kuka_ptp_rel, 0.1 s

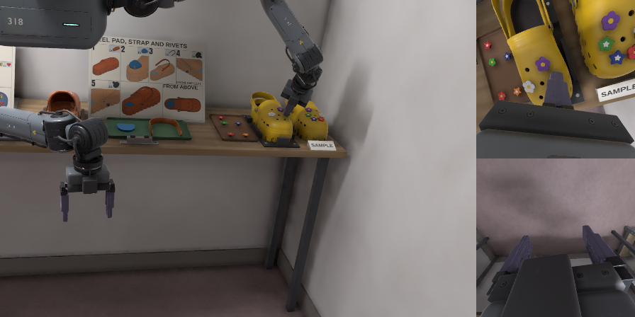R joints 10 -9 -42 88 0 -102 43, 386 75 -16, 0 0 -100, 0 -100 0, 94. L joints -22 110 -58 73 -46 28 37, 6 813 111, -51 7 -86, 55 79 -26, 0. Torso joints 430. Base. Camera 1502 -79 657, -82 40 -40, 38 92 14

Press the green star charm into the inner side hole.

L: PTP_REL {A1 0.05, A2 -0.17, A3 0.15, A4 0.32, A5 -0.07, A6 -0.41, A7 0.22}
